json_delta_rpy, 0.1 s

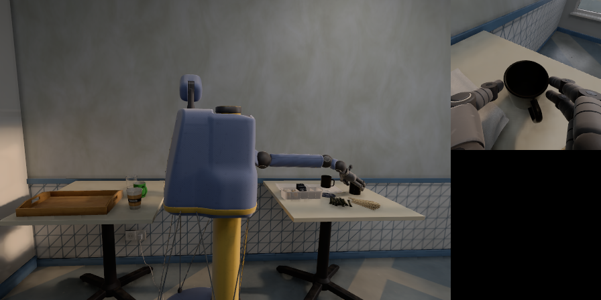R -1100 -433 63, -68 -39 -62, -50 87 -1, 86, tips 0 -55 177, 15 53 178, -15 52 178. Camera -34 1252 566, -7 -99 -15, -100 7 2

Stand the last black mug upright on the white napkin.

{"arm": {"grip": 0.49, "thumb": {"thumb_x": 0.0, "thumb_y": 7.8, "thumb_z": -0.1}, "index": {"index_x": 0.0, "index_y": -8.0, "index_z": -0.2}, "middle": {"middle_x": 0.0, "middle_y": -8.1, "middle_z": -0.2}}}
